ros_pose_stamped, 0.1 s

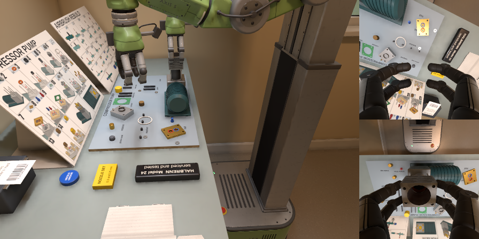R 359 -29 983, -1 -1 -100, -2 100 -1, 61, tips 19 -38 142, 18 38 142, -18 38 141, -18 -39 142. L 489 238 1010, 0 0 -100, -34 94 -1, 30, tips 18 23 131, 18 -23 130, -18 -23 130, -18 23 130. Base. Camera 390 846 1278, -4 -83 -55, -100 5 0
right_pose: {position: {x: 0.3591, y: -0.0295, z: 0.9831}, orientation: {x: 0.010, y: -1.000, z: 0.007, w: 0.005}}
right_gripper: {position: 0.0605}
right_thumb: {thumb_x: 0.0188, thumb_y: -0.0381, thumb_z: 0.1417}
right_index: {index_x: 0.0184, index_y: 0.0384, index_z: 0.1422}
right_middle: {middle_x: -0.0184, middle_y: 0.0379, middle_z: 0.1406}
right_ring: {ring_x: -0.0184, ring_y: -0.0387, ring_z: 0.1422}
left_pose: {position: {x: 0.4890, y: 0.2385, z: 1.0098}, orientation: {x: -0.175, y: 0.985, z: -0.002, w: 0.001}}
left_gripper: {position: 0.0298}
left_thumb: {thumb_x: 0.0185, thumb_y: 0.0230, thumb_z: 0.1305}
left_index: {index_x: 0.0184, index_y: -0.0229, index_z: 0.1302}
left_middle: {middle_x: -0.0184, middle_y: -0.0230, middle_z: 0.1304}
left_ring: {ring_x: -0.0184, ring_y: 0.0226, ring_z: 0.1304}
base: {forward: 0.0000, left: 0.0000, turn_left: 0.000}

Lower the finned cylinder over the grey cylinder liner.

right_pose: {position: {x: 0.3592, y: -0.0294, z: 0.9616}, orientation: {x: 0.009, y: -1.000, z: 0.006, w: 0.004}}
right_gripper: {position: 0.0456}
right_thumb: {thumb_x: 0.0187, thumb_y: -0.0258, thumb_z: 0.1393}
right_index: {index_x: 0.0184, index_y: 0.0199, index_z: 0.1389}
right_middle: {middle_x: -0.0184, middle_y: 0.0203, middle_z: 0.1370}
right_ring: {ring_x: -0.0184, ring_y: -0.0205, ring_z: 0.1388}
left_pose: {position: {x: 0.4893, y: 0.2385, z: 1.0102}, orientation: {x: -0.175, y: 0.985, z: -0.002, w: 0.001}}
left_gripper: {position: 0.0299}
left_thumb: {thumb_x: 0.0185, thumb_y: 0.0229, thumb_z: 0.1305}
left_index: {index_x: 0.0184, index_y: -0.0231, index_z: 0.1303}
left_middle: {middle_x: -0.0184, middle_y: -0.0233, middle_z: 0.1305}
left_ring: {ring_x: -0.0184, ring_y: 0.0228, ring_z: 0.1305}
